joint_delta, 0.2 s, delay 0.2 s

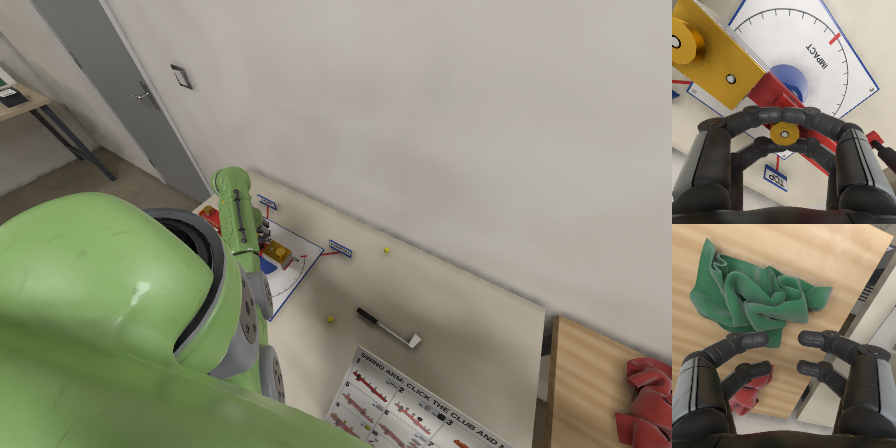R joints 72 -3 86 15 139 121 -42, 227 -644 195, 0 0 -100, -31 95 0, 28, tips 18 -22 130, 18 22 130, -18 22 130, -18 -22 130. L joints 48 -17 75 46 47 -130 -49, 359 508 161, -1 1 -100, -67 74 1, 0, tips 19 3 129, 18 -8 130, -18 -2 129, -18 9 130. Torso joints 810. Base. Camera 97 37 849, 52 31 -79, 51 -86 0

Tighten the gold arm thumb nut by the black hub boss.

R499501499500500500501501t500500500i500501500m500500500r500500500 L500502499500502498494518t499515502i500492500m500481501r500507500 B500500500
